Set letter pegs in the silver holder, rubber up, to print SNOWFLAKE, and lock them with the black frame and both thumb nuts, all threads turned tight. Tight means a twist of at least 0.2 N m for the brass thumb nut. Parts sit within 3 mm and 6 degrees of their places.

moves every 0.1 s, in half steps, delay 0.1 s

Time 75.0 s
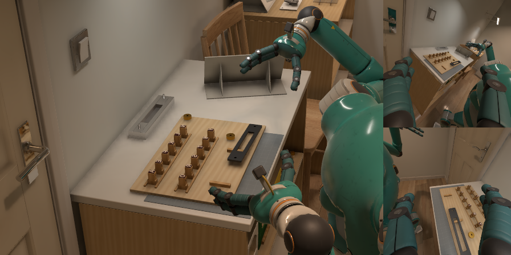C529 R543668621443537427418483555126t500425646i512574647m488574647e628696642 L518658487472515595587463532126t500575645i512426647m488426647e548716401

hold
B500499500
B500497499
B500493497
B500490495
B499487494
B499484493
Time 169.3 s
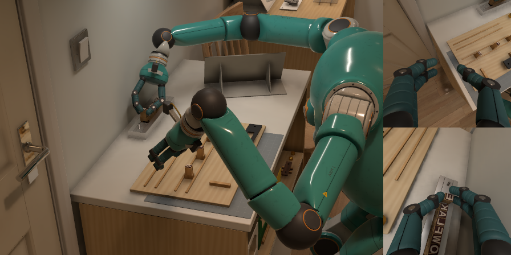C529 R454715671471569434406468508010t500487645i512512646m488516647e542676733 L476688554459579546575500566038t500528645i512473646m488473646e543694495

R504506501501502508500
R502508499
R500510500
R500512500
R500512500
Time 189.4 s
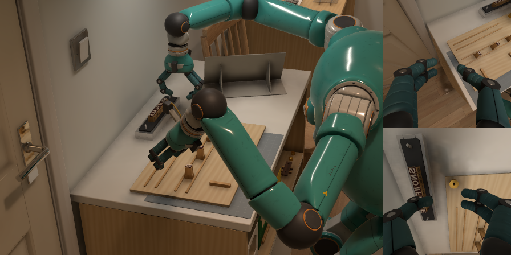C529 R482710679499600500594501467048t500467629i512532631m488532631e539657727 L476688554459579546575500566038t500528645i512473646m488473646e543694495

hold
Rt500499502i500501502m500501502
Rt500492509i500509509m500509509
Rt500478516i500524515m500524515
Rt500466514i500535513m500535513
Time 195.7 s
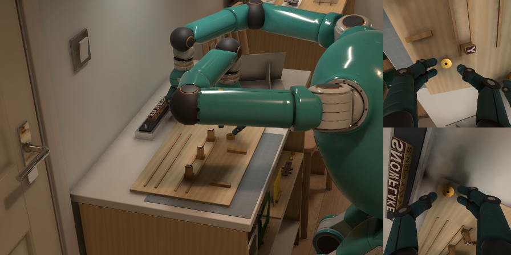C529 R485722678500600500599500514039t500472645i512527646m488527647e543664725 L517720645500600500420500560038t500528645i512473646m488473646e490665575

R501510502 L501510502
R500510500 L501510502
R500510500 L501510502
R500510500 L501510502
R500510500 L500512500
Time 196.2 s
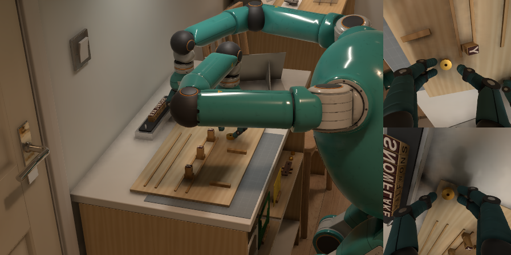C529 R485724678500600500599500514039t500472645i512527646m488527647e543666725 L517723645500600500420500560038t500528645i512473646m488473646e490667575

R500510500 L500512500
R500508500 L500510500
R500500500 L500498500
hold
hold
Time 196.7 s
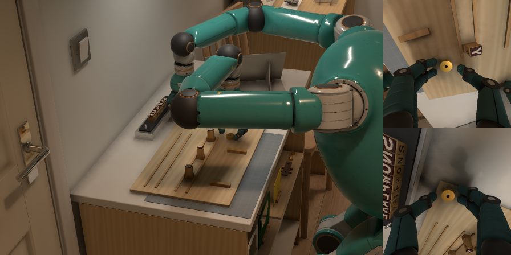C529 R485725678500600500599500514039t500472645i512527646m488528646e543666725 L517724645500600500420500560038t500528645i512473646m488473646e490668575

Rm500499500
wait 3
L500504500
L500510500
L500512500
L500512500
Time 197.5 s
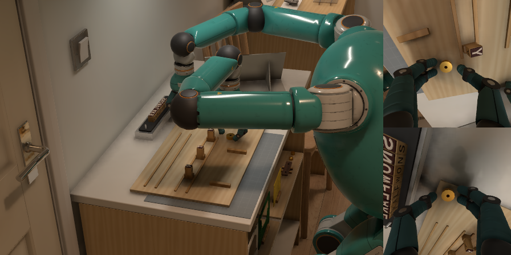C529 R485725678500600500599500514038t500472645i512527646m488527646e543666725 L517726645500600500420500560038t500528645i512473646m488473646e490669575

L500510500
L500508500
L500500500
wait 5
R500502500t500505500i500495500m500495500 L500502500t500494500i500505500m500505500
Rt500511500i500488500m500489500 Lt500489500i500511500m500511500
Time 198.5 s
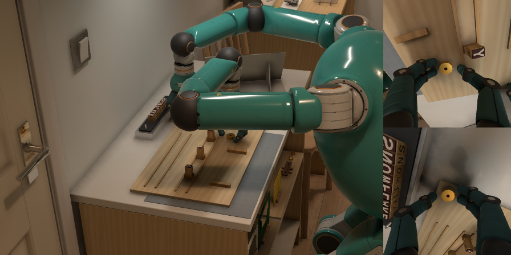C529 R485725678500600500599500514037t500473645i512526646m488526646e543666725 L517726645500600500420500560036t500527645i512474646m488474646e490669575

R500504500t500506500i500496500m500496500 L501504502t500497500i500501500m500501500
Rt500506499i500496499m500495499 Lt500489497i500508498m500508498
Rt500506498i500495498m500494498 Lt500479492i500516495m500516495
Rt500507498i500494499m500493499 Lt500474487i500521492m500521492
Rt500506498i500495499m500494499 L500502500t500479489i500519493m500518493
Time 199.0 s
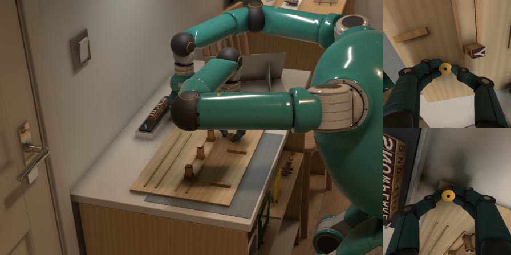C529 R485725678500600500599500514019t500482644i512517645m488518646e543666725 L517727645500600500420500560015t500515643i512483645m488483645e490669576

R500500500t500507498i500495499m500494499 L500500500500496500500t500479490
R500490500500502500500t500508498i500495499m500493499 L500486500500484500500t500482492i500516494m500516494
R498472501500504500500t500509497i500494498m500493498 L500468500500468500500
R498448501500506500500t500510497i500493498m500491497 L496444500500448500500
R494434507500510500500t500510496i500491497m500490496 L486430502500434500500i500516495
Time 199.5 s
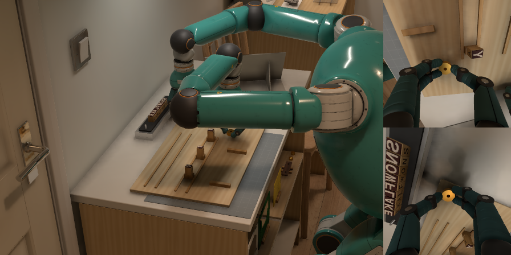C529 R485719678500600500599500511017t500483644i512517646m488517646e543664725 L517720645500600500408500539014t500515644i512483645m488484645e490666575

R480446533500510500500t500511496m500489496 L453446508500426500500
R464468561500510500500t500512495i500490497m500489496 L421474514500426500500t500482492i500515495m500515495
R454488576502510499500t500513495m500488496 L405492519500426500500
R452498577502510499500t500514495i500490497 L403498518500426500500t500484493i500514495m500514496
R457504570500510500500t500515494i500489496m500488496 L403500518500426500500t500485493m500513495
